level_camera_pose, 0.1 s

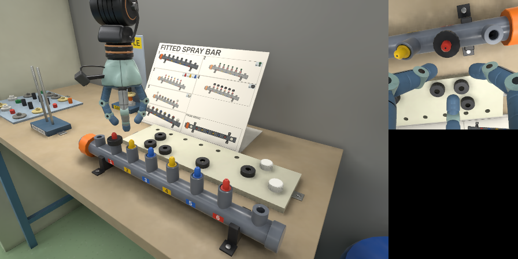R -166 233 532, -1 100 -5, -26 5 96, 45, tips 0 -30 146, 26 15 146, -26 15 147. Base. Camera 353, 0 43 90, 100 -1 0
R458558383499600495474505596045t500500500i500500500m500500500 B500500500

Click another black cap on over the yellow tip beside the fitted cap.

R464565391499600497488503599045t500501500i501500500
